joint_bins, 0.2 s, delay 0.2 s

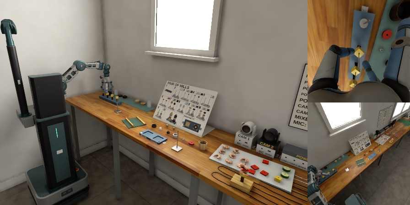R joints 80 11 44 61 0 75 32, 75 -658 965, 0 0 -100, -56 -83 0, 39, tips 0 -29 158, 123 0 139, 0 29 158, -123 0 139. Torso joints 589. Base. Camera -1784 415 1558, 68 -66 -33, -69 -72 2

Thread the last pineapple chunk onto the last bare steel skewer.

135 132 114 133 129 137 106 61 128 128 128 128 128 128 128 128 128 128 128 128 128 128 128 128
